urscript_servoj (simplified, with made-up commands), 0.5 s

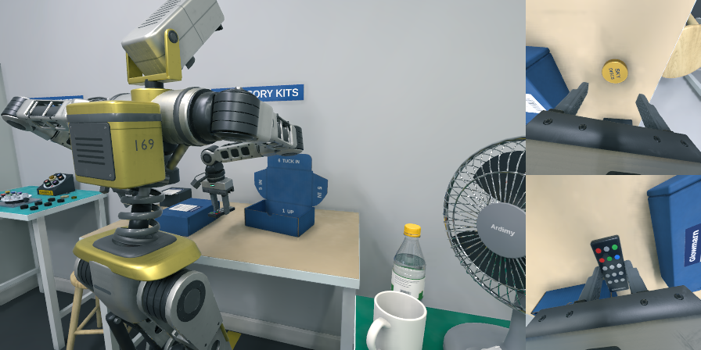R joints 77 0 -102 94 66 -81 100, 365 78 92, 18 -1 -98, 4 100 0, 39. L joints 71 109 -109 122 65 -36 22, 274 455 79, 34 -1 -94, 3 100 -1, 86. Torso joints 430. Base. Camera -439 -567 415, 85 49 -19, 50 -87 -1
right: servoj([1.3509, 0.0007, -1.7742, 1.6340, 1.1575, -1.4182, 1.7490])
right: rq_move(164)
left: servoj([1.2398, 1.8998, -1.9097, 2.1328, 1.1325, -0.6336, 0.3835])
left: rq_move(56)
set_torso([0.430])
set_base([0.000, 0.000, 0.0000])

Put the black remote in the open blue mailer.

right: servoj([1.4536, 0.2460, -1.7010, 1.6561, 1.2660, -1.4324, 1.6115])
right: rq_move(173)
left: servoj([1.2405, 1.9040, -1.9040, 2.1369, 1.1376, -0.6397, 0.3794])
set_torso([0.428])
set_base([0.000, 0.000, 0.0001])
